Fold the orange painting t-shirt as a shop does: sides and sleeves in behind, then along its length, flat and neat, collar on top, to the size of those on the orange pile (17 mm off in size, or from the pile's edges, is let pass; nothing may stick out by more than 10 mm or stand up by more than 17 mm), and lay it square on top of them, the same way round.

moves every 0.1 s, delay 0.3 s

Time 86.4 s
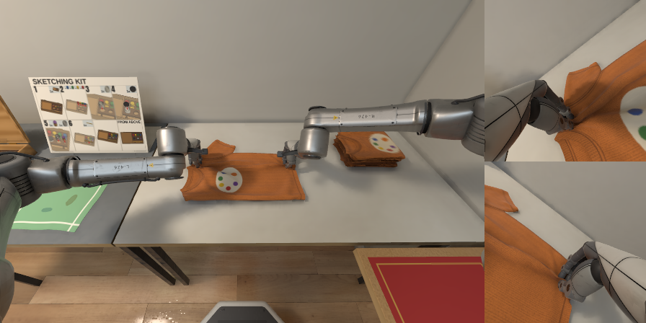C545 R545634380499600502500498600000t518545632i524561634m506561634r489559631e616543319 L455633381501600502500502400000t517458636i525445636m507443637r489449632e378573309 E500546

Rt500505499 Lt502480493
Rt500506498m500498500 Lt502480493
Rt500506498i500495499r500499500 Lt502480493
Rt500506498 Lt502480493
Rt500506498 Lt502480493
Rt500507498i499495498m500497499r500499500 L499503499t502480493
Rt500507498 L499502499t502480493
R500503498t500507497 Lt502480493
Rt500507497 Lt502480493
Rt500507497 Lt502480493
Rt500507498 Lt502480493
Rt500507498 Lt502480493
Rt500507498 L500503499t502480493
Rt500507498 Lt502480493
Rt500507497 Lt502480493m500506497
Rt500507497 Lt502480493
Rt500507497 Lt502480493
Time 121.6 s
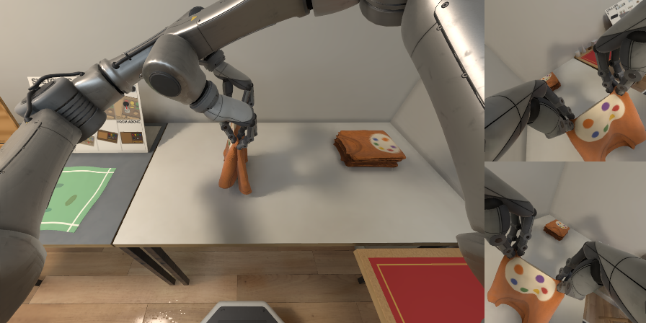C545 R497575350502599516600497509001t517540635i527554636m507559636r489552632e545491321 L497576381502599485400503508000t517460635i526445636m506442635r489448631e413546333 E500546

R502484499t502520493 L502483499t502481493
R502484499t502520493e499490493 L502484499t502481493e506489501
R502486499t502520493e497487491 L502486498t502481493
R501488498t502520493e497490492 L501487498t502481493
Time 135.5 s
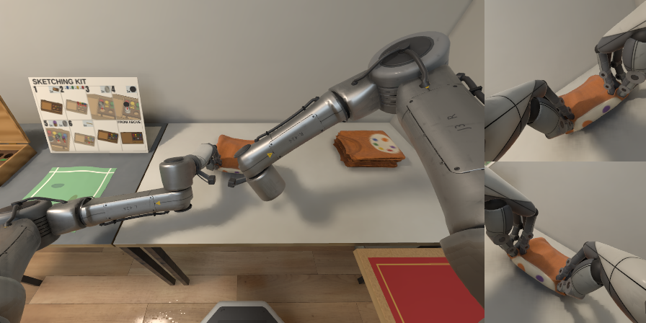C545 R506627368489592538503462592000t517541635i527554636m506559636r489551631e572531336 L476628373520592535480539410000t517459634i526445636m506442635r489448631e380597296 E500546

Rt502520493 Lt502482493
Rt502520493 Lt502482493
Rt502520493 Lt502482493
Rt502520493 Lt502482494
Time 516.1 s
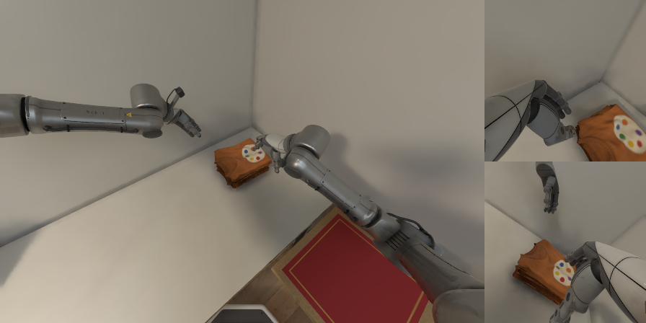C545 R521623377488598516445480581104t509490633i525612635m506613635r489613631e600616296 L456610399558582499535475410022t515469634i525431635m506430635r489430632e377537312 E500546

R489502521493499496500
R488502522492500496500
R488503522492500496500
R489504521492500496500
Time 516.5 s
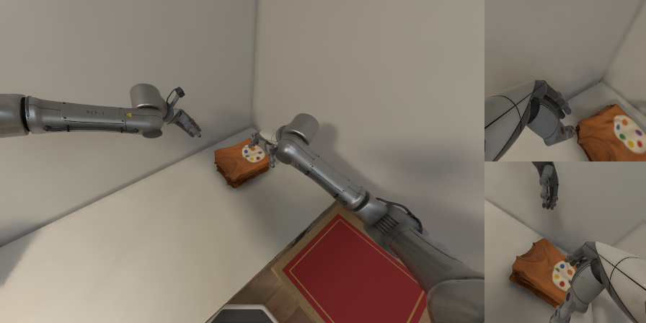C545 R517624385492599507444490582104t509490633i525612635m506613635r489613631e593610306 L456610399558582499535475410022t515469634i525431635m506430635r489430632e377537312 E500546

R490504519493500497500
R491505517493500497500
R492507515492500496500
R493508514493500496500
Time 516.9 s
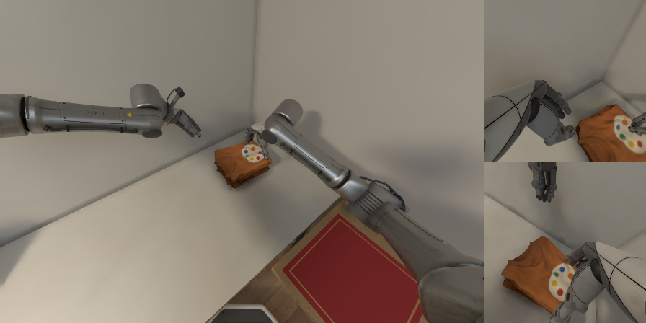C545 R513626393498600495443503582104t509490633i525612635m506613635r489613631e586603315 L456610399558582499535475410022t515469634i525431635m506430635r489430632e378537312 E500546

R495510512496500497500
R495512509498500499500
R497512506
R498512503
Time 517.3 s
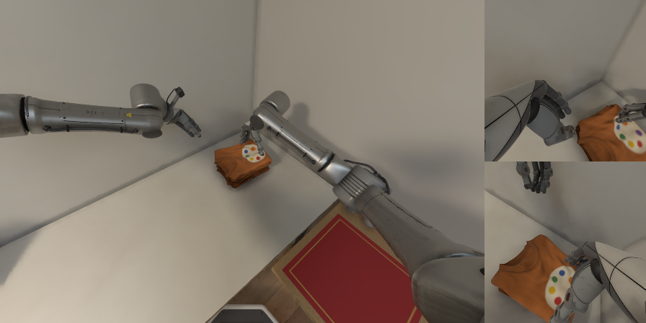C545 R509630401504598481443518581104t509490633i525612635m506613635r489613631e574595323 L456610399558582499535475410022t515469634i525431635m506430635r489430632e378537312 E500546

R500511502
R500511501
R500509500
R500507499
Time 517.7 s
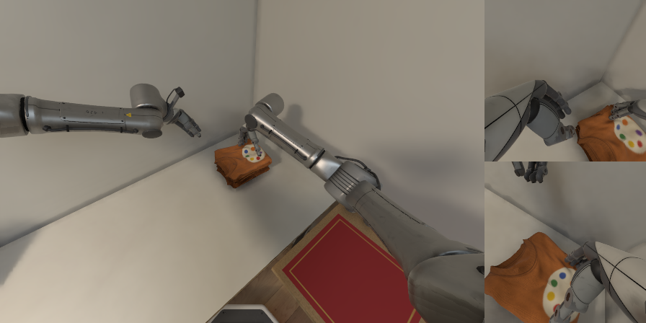C545 R507635404505598480444519580104t509490633i525612635m506613635r489613631e571595323 L456610399558582499535475410022t515469634i525431635m506430635r489430632e378537312 E500546

R501504499
R501502499
hold
hold
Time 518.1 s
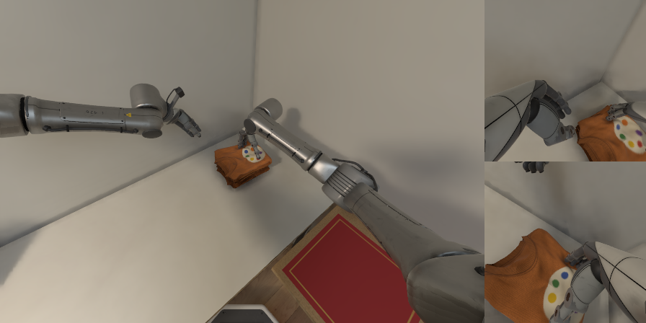C545 R507640404505598480444519580104t509490633i525612635m506613635r489613631e570597323 L456610399558582499535475410022t515469634i525431635m506430635r489430632e378537312 E500546

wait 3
R501500499
Rm501500501
R500500500
R499500501
R499500502
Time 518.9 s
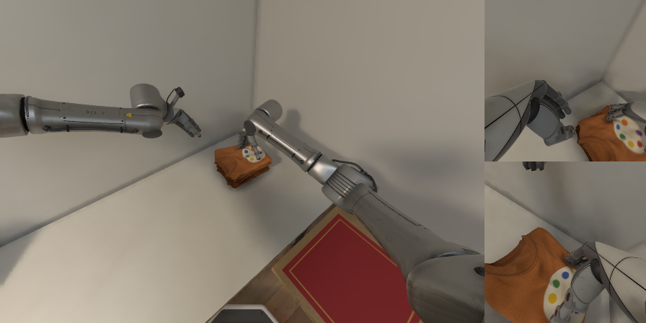C545 R507640405505598481444518581104t509490633i525612635m507613635r489613631e570597323 L456610399558582499535475410022t515469634i525431635m506430635r489430632e378537312 E500546

R499500502m500501500
R499500501m500502500
R499500501m499503499
R499500501i500501500m499504499
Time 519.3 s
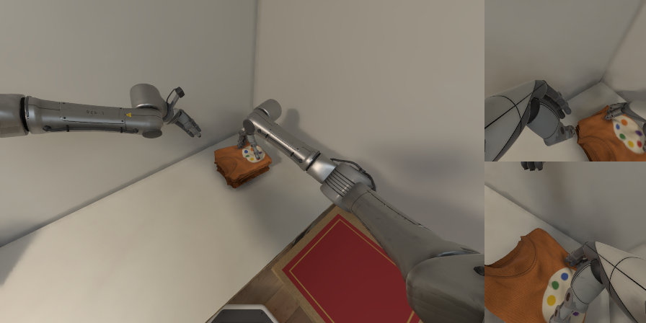C545 R506640406505598481444518581104t509490633i525612635m507611636r489613631e569596323 L456610399558582499535475410022t515469634i525431635m506430635r489430632e378537312 E500546

Rm500505499r499501500
hold
Rm500505500
hold
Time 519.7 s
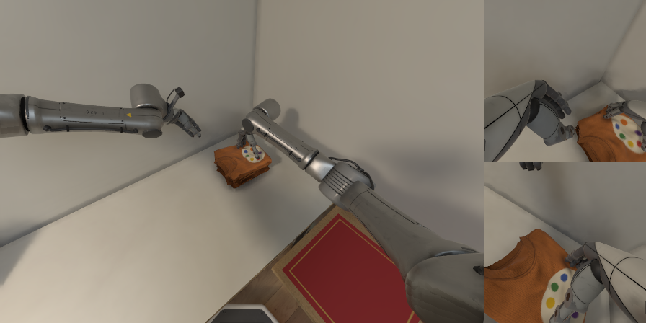C545 R505640407505598481444518580104t509490633i525611635m507611635r488613631e567596324 L456610399558582499535475410022t515469634i525431635m506430635r489430632e378537312 E500546

Rm500505499
hold
Rr500501500
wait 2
Rr501500500
R501499500
R501497500m500503500
R501494499
R501491498
R501487497
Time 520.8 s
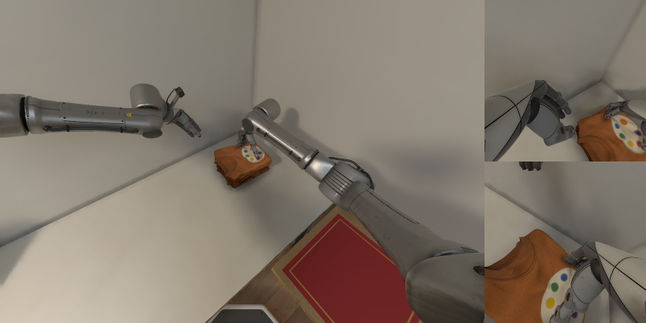C545 R505640407505598481444518580104t509490633i525611635m507614635r489614631e567595324 L456610399558582499535475410022t515469634i525431635m506430635r489430632e378537312 E500546

R502483496m500499500
R503481494501500500500m500497500r499500500
R504479491502501501500
R506478487504501502500
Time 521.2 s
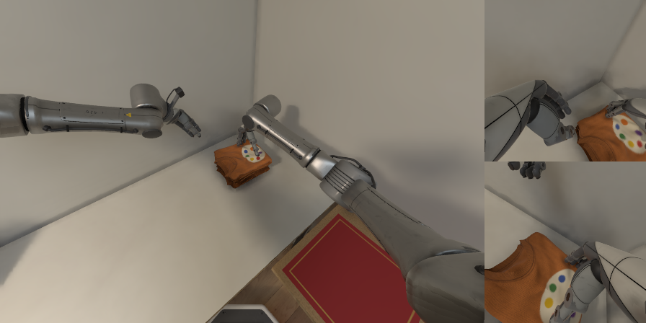C545 R506635406505598481444518581104t509490633i525611635m507616635r489614631e569594324 L456610399558582499535475410022t515469634i525431635m506430635r489430632e378537311 E500546

R508478483506500503500
R509479479507500504500
R510481476507500504500
R511483474506500503500
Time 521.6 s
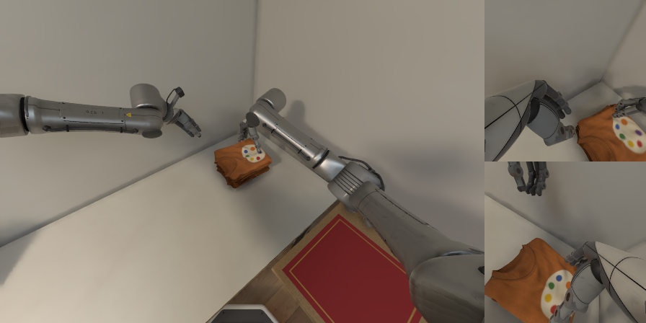C545 R508626401502599488444511582104t509490633i525611635m506613635r488614631e576597322 L456610399558582499535474410022t515469634i525431635m506430635r489430632e378537311 E500546

R512486473506500503500
R513488473507500504500
R513490472507500504500
R514492471507500504500
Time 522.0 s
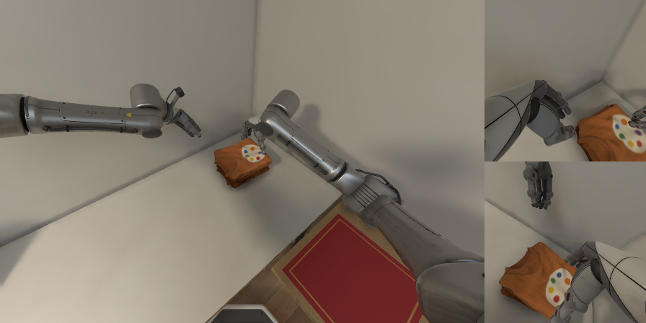C545 R512618391497600499444499583104t509490633i525611635m506613635r488614631e587603315 L456610399558582499535475410022t515469634i525431635m506430635r489430632e377537312 E500546

R514494472507500504500
R513496474506500503500
R512497478505500503500
R510498482505500503500
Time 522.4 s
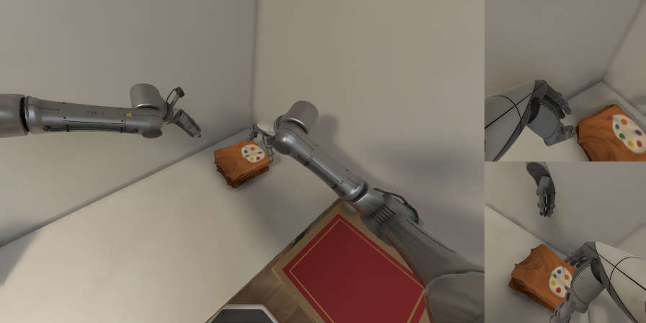C545 R517614380490599511445485582104t509490633i525611635m506613635r488614631e596610304 L456610399558582499535475410022t515469634i525431635m506430635r489430632e377537312 E500546

R509500485504500502500
R508500488503500501500
R506499491503500501500
R504499493502500501500
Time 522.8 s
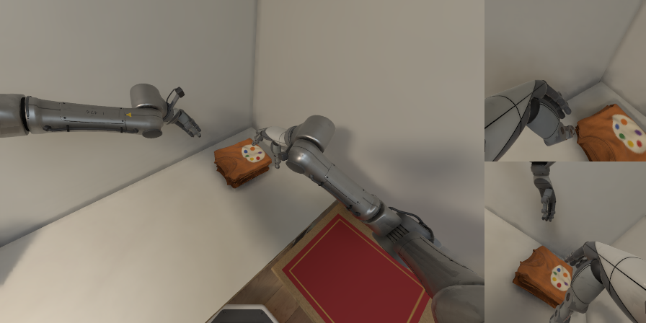C545 R522614372487597519446477581104t509490633i525611635m506613635r488614631e602615295 L456610399558582499535475410022t515469634i525431635m506430635r489430632e377537312 E500546

R503500496501500501500
R502500498
hold
hold
